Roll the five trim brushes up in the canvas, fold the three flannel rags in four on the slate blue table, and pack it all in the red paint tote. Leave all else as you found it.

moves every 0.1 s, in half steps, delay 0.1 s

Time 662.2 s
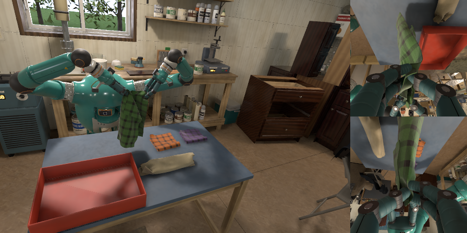C528 R451587462564567537444509582000t500494643i512506645m488507645e348581446 L475590474450581469542492410000t500505645i512497647m488497647e527586548

R472478506505506491500 L471452508503496480500i500519490
R472478506505506491500 L471452508503498480500
R474480507505506491500 L469452506502498478500
R474480507505506491500 L468454505502498478500
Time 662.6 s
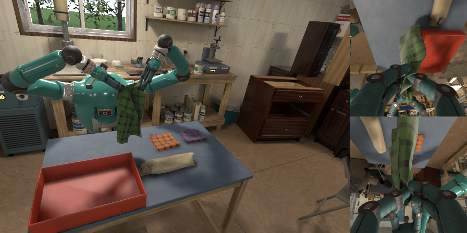C528 R445582463571561536449509585000t500494643i512506645m488507645e340582446 L469579475464588470543487411000t500505645i512497647m488497647e521578541

R474480507506506492500 L468454505505496478500m500520489
R474480507507506491500 L466454504505496478500t500478487
R474484507505506491500e460502509 L463454504503498480500
R474486507505506491500e460500512 L465456506503498480500
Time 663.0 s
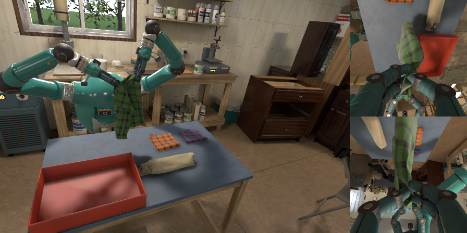C528 R440578465576554535454509588000t500494643i512506645m488507645e332583447 L462569476479594471543482411000t500505645i512497647m488497647e511568534

R480486509503504492500 L472466503502498484500
R485492506504502495500 L479476501501498488500
L491486498
L498496499500500497500
